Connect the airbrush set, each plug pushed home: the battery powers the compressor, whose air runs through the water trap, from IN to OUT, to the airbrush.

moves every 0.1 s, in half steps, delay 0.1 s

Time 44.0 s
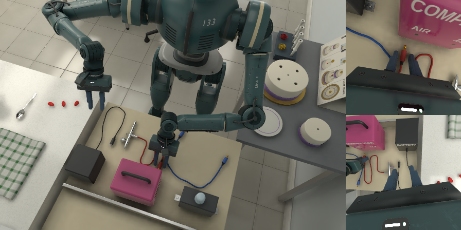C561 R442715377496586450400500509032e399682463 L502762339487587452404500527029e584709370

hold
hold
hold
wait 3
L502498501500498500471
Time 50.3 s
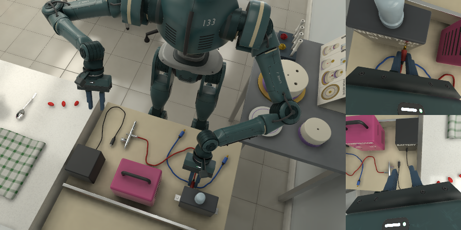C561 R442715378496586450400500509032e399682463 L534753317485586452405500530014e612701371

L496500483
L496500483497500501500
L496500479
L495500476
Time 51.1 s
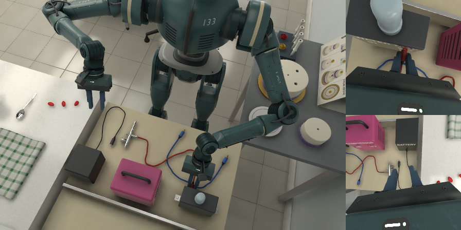C561 R442715378496586450400500509032e399682463 L533753315485587452405500530014e611701370

L500504496500500500500
hold
hold
L498504495
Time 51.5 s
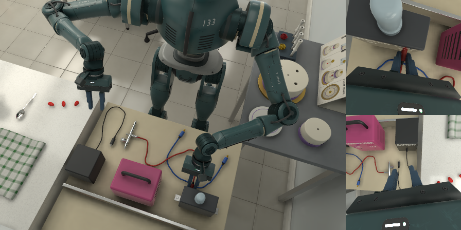C561 R442715377496587450400500509032e399682463 L533753315485587453405500530014e611701370

hold
hold
L498504499
L501504503
hold
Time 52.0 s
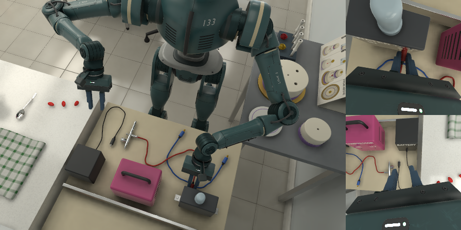C561 R442715378496586450400500509032e399682463 L533753315485587453405500530014e611701370

hold
hold
R513506499504502500497 L500504504503500499517
R530512499509506499500
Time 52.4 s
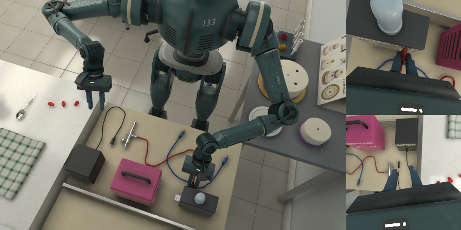C561 R442715377496587450400500509032e399682463 L533753315485586452405500530014e611701370

R553520498516510498500
R572528497523512496500 L501498498
R592538496528514494500e553558379 L500488500
R607542496533518494500e557526370 L502478505
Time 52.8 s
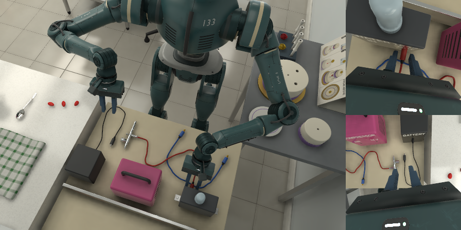C561 R455721377495593464401501516029e404693448 L533753315485587453405500530031e611701370

R613542498533520494500e555494376 L508464512503502499500
R613542498533518492500e554478388 L516454519508502497500
R613542498534518490500e559472399 L531458534520506493500
R613542498533520488500e565472410 L552470547533510488500
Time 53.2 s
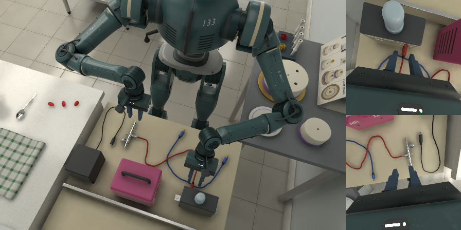C561 R480730376497599489405500530029e416695421 L535745319486589457405500532031e613698369

R614540497531520487500e573496426 L575492561547514480500
R616540497532520485500 L592508572557516476500
R616540497530518484500 L599518575563518472500
R607542496528518485500 L598522572561518471500
